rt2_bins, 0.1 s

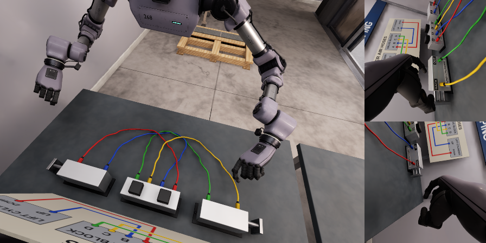R 437 -381 162, 47 -40 -79, 76 63 14, 11, tips 15 28 109, 23 65 110, 5 44 74, -11 40 66, -27 37 59. L 535 456 147, 63 22 -74, -49 85 -17, 39, tips 15 -10 117, 24 -84 118, 5 -44 74, -11 -40 66, -27 -38 60. Base. Camera 778 227 700, -60 -8 -79, -24 97 9

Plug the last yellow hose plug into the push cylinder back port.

0 128 128 128 128 128 128 224 128 128 128 128 128 128 128 128 128 128 128 128 128 128 128 123 128 130 129 128 131 152 128 128 128 128 128 128 128 128 128 128 128 128 128 128 128 128 128 128
